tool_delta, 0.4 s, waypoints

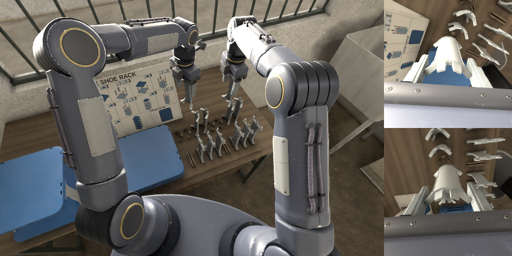R 149 525 540, 0 100 0, 34 0 -94, 67. L -25 523 519, 0 100 0, 68 0 -74, 67. Base. Camera 835, 0 84 54, 100 0 0

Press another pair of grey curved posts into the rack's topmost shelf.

R503537485500500506491 L532476485500500429491 B500500500
